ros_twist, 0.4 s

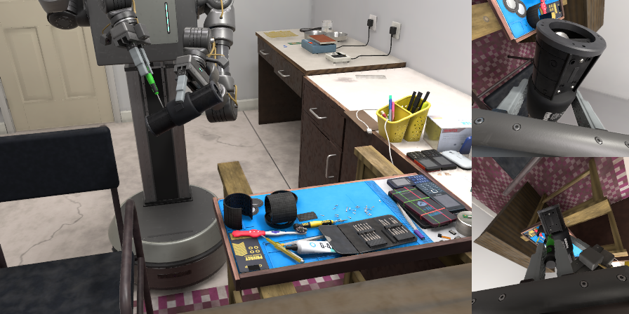R 513 -1 317, 46 29 -84, -85 42 -31, 16. L 571 98 233, 72 -24 -65, 50 -46 73, 69. Camera 1620 47 611, -88 15 -46, 18 98 -3

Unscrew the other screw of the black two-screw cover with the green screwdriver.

right_twist: {linear: {x: 0.005, y: -0.001, z: 0.002}, angular: {x: -0.95, y: -0.67, z: 1.75}}
right_gripper: {position: 0.000}
left_twist: {linear: {x: 0.000, y: 0.000, z: 0.000}, angular: {x: 0.00, y: 0.00, z: 0.00}}
left_gripper: {position: 0.050}
